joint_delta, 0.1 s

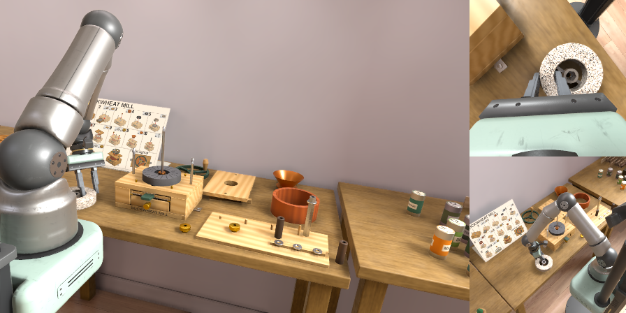R joints -3 45 29 112 -36 57 3, 416 140 27, -23 -32 -92, -81 59 0, 31. Torso joints 517. Base. Camera -475 -470 499, 94 16 -30, 20 -98 10

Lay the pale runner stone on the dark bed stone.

R503493502502503504496469
